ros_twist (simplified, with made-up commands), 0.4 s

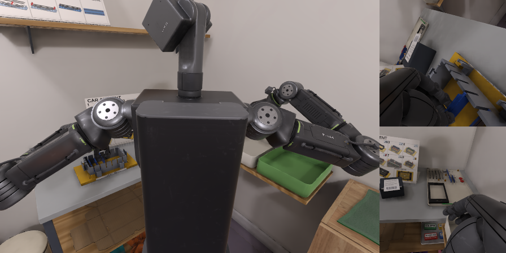R 324 -268 286, -11 51 -85, 98 18 -2, 81, tips 13 -10 103, 18 89 104, 3 90 105, -11 90 102, -24 88 86. L 338 387 72, 21 16 -96, -60 80 0, 1, tips 12 -32 105, 20 -46 106, 6 -45 106, -8 -34 53, -18 -34 48. Base. Camera -443 21 578, 92 -5 -40, -3 -100 4

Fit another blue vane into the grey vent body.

right_twist: {linear: {x: 0.000, y: 0.000, z: 0.000}, angular: {x: 0.00, y: 0.00, z: 0.00}}
right_gripper: {position: 0.081}
right_thumb: {thumb_x: 0.000, thumb_y: 0.000, thumb_z: 0.000}
right_index: {index_x: 0.000, index_y: 0.000, index_z: 0.000}
right_middle: {middle_x: 0.000, middle_y: 0.000, middle_z: 0.000}
right_ring: {ring_x: 0.000, ring_y: 0.000, ring_z: 0.000}
right_little: {little_x: 0.000, little_y: 0.000, little_z: 0.000}
left_twist: {linear: {x: 0.003, y: -0.004, z: -0.022}, angular: {x: 0.00, y: 0.00, z: 0.00}}
left_gripper: {position: 0.000}
left_thumb: {thumb_x: 0.000, thumb_y: 0.000, thumb_z: 0.000}
left_index: {index_x: 0.000, index_y: 0.000, index_z: 0.000}
left_middle: {middle_x: 0.000, middle_y: 0.000, middle_z: 0.000}
left_ring: {ring_x: 0.000, ring_y: 0.000, ring_z: 0.000}
left_little: {little_x: 0.000, little_y: 0.000, little_z: 0.000}
cmd_vel: {linear: {x: 0.000, y: 0.000}, angular: {z: 0.000}}
